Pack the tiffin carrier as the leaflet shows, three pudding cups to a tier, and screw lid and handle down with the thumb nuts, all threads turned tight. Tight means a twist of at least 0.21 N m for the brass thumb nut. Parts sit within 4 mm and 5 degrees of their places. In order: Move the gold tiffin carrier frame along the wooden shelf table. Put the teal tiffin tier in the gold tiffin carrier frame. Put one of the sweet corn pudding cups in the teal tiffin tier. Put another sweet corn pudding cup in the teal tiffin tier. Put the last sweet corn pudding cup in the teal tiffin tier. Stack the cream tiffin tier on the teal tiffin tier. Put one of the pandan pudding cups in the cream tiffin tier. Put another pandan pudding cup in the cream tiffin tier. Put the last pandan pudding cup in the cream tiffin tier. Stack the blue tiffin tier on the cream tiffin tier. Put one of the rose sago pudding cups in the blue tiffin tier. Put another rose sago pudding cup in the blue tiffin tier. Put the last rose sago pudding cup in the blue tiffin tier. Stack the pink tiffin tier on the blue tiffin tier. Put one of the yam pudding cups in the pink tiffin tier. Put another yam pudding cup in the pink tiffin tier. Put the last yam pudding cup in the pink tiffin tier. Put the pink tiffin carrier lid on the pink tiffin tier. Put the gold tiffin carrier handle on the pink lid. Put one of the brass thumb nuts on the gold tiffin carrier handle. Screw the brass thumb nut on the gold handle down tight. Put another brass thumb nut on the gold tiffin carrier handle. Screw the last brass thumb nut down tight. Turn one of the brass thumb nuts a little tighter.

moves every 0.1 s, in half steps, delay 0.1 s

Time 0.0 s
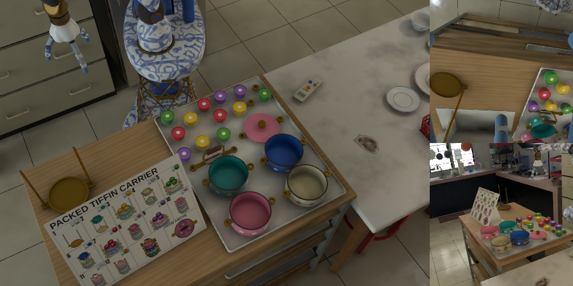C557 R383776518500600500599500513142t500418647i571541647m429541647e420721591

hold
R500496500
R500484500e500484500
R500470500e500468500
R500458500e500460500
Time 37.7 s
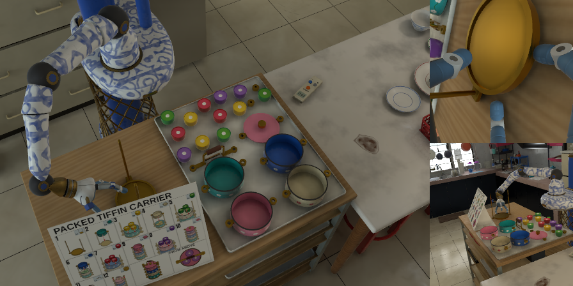C557 R419848425582556512445583492078t500457647i542520645m453519645e370762482

Ri508508502m499508502
Ri507509502m501508502
Ri506509502m502508502
Ri505509502m504508502
Ri504509502m505509501
Ri503509502m507509501
Ri502510502m508509501
Ri501510501m509509500
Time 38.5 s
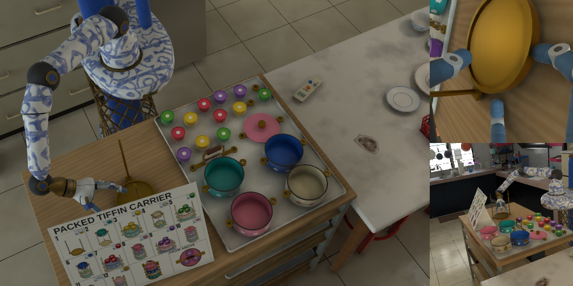C557 R418847425582556511445583492076t500457647i542520647m456519647e370762482

Ri500510501m509510500
Ri499510500m509511499
Ri499511500m509512499
R504512501i498511500
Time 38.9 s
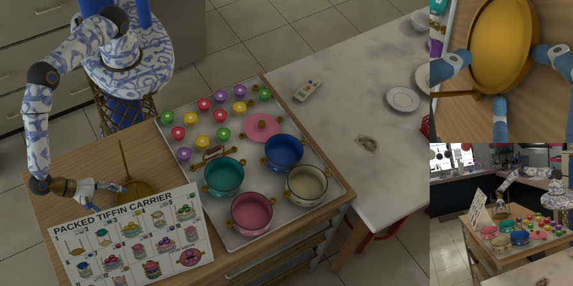C557 R419847424582556511445583492072t500457647i541521647m463520646e370762482

R502514501i497510501m506512500
R500514500
R498512501i496510501m504512500
R498510501i496511500m503513500
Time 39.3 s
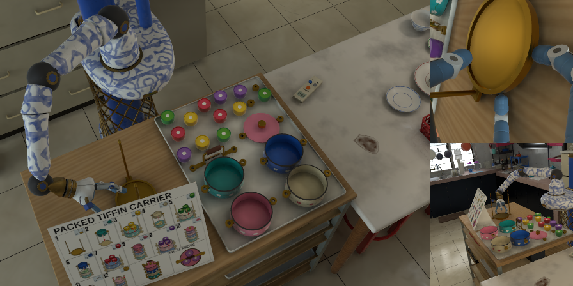C557 R418847424583555511445583492070t500457647i541521647m466520646e370762482

R496510501i495511500m501513500
R496508501i494511499
R494508500m500512500
R492508500i493510499m499512500
R489506501i493510499m498512500
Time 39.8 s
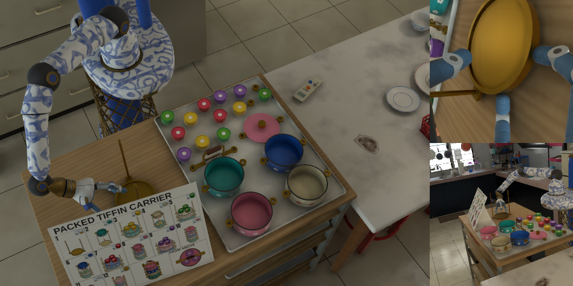C557 R418847424583555512446584492070t500457647i540522647m466522646e370763482

R489506501i493510499
R489506501i494509499m496511500
R492506500m495510501
R494504500
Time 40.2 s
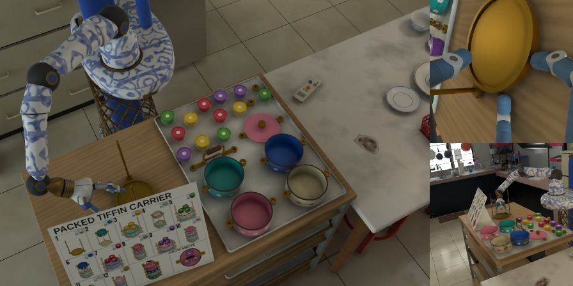C557 R417846424583555511446584492068t500457647i533524646m466523646e369763482

R493504502i500507500m495509501
R493504502m495508500
R494504500i503504501m494508500
R494504500i504503501m494507500
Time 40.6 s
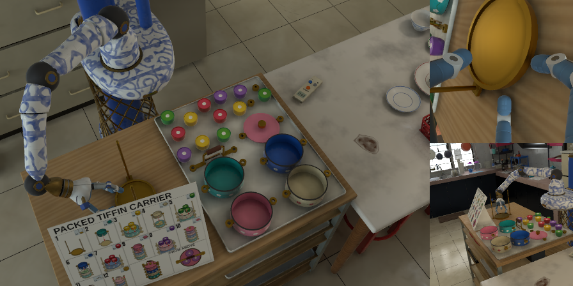C557 R416846424583555512445583492069t500457647i532526646m465525647e369762482

R494504500i504502501m495506500
R494502500i505501501m495505501
Ri503503500m496504500
Ri503502500m496503500
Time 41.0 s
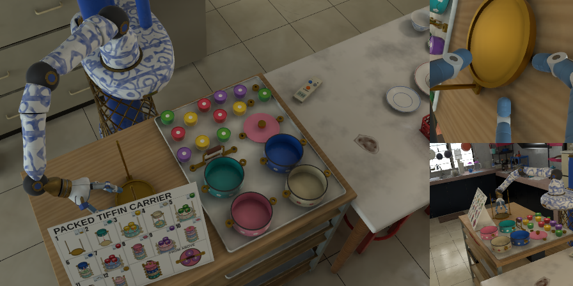C557 R415846424583555512445583492073t500457647i536527647m462526647e369762482

Ri502501500m497502500
Ri502500500m497501500
Ri502499500m498500500
R496492501t500493500i508502500m492503500
R488472499t500488500i515505499m486507499
R488448499497498512500t500483500i516505499m486506499
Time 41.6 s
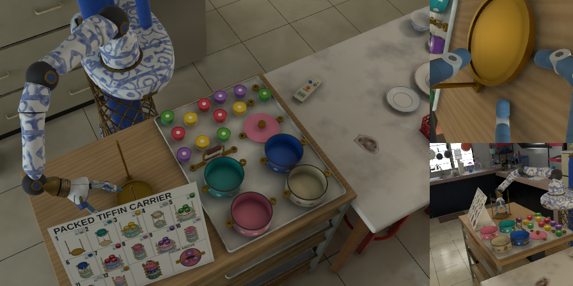C557 R414843424582556511445583492086t500451647i543528647m455528647e368760483

R494424500492494529500t500482500i515506500m487506500
R502410501487492544500t500481500i514507500m488506500
R508408500486490554500t500484500i514508500m486507500e564364529
R515410500485488558500t500487501i514508500m487507500
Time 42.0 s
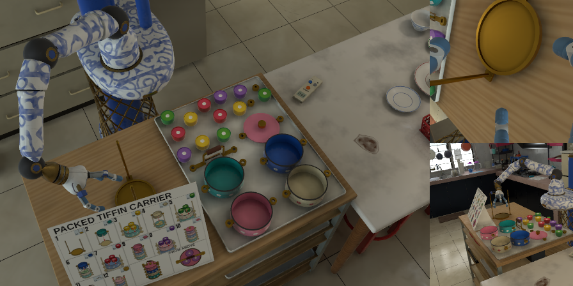C557 R413826424562578509424562482127t500428647i562536647m438536647e377734488

R523412500485488560500m491505500
R540422505485488558500t500494500
R566436509487488559500t500496499
R582472511491488554500t500498499
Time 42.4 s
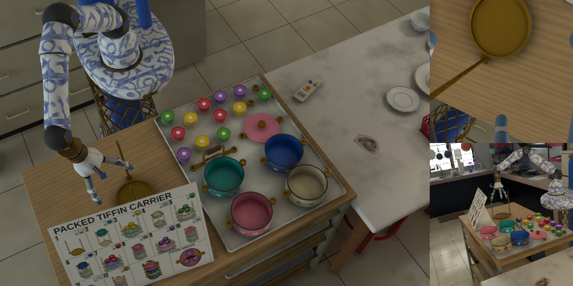C557 R420810424522598503407522470142t500418647i572541647m429541646e400713496

R585516510492490543500
R563560506496492528500
R530592503499496512500
R506608500
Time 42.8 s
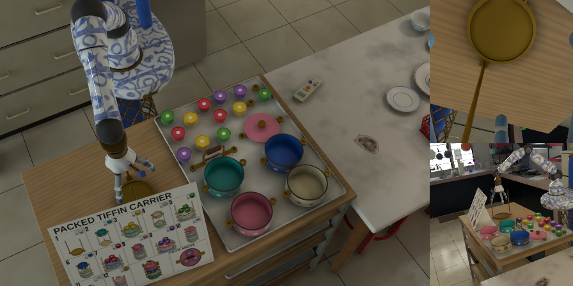C557 R433821426500600500407500464142t500418647i571541647m429541647e415715493

R498608499e503550459
R500594500e500546465
R500566500e501534475
R500538500e502520486
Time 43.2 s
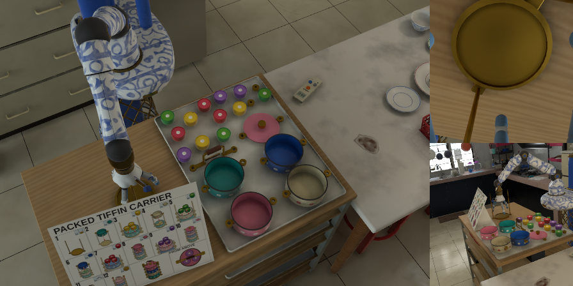C557 R432840426500600500407500464142t500418647i571541647m429541647e415724486

R500516500e502508494
Re501500498
R499500502
hold
